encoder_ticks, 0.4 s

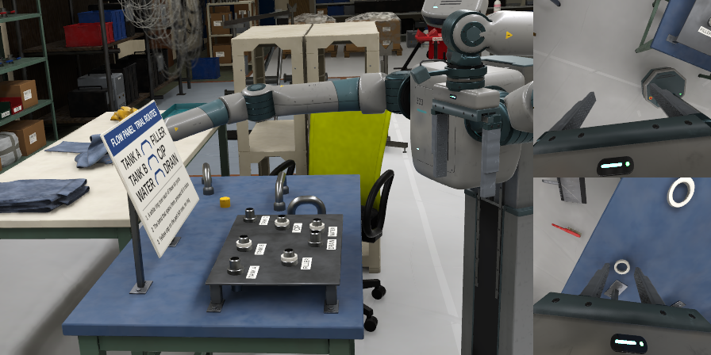R joints 87 38 -100 46 -72 78 96, 764 -409 28, 0 20 -98, -100 0 0, 58. L joints 2 117 12 107 120 -94 20, 422 530 350, 0 0 -100, 0 -100 0, 128. Torso joints 700. Base. Camera 1170 1548 725, -33 -90 -28, -93 36 -5
3038,2477,909,2574,1231,2939,3142,58,2074,3379,2181,3262,3413,973,2278,128,700,0,0,2048

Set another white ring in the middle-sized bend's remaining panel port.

3026,2473,910,2573,1230,2928,3142,58,2075,3379,2181,3262,3413,973,2278,128,700,0,0,2048
